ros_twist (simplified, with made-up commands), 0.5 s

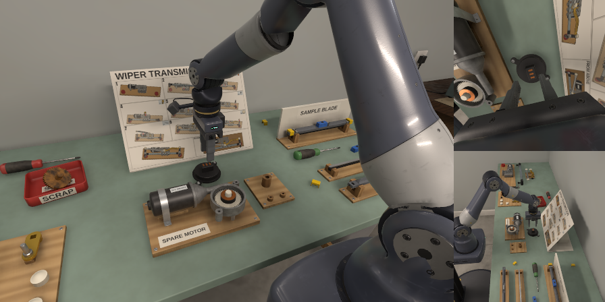R 539 149 951, -1 0 -100, 100 -1 -1, 42. Base. Camera -22 348 1359, 75 -35 -56, -40 -92 4

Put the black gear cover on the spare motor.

twist: {linear: {x: 0.011, y: 0.000, z: -0.018}, angular: {x: 0.00, y: 0.00, z: -0.01}}
gripper: {position: 0.042}
cmd_vel: {linear: {x: 0.000, y: 0.000}, angular: {z: 0.000}}
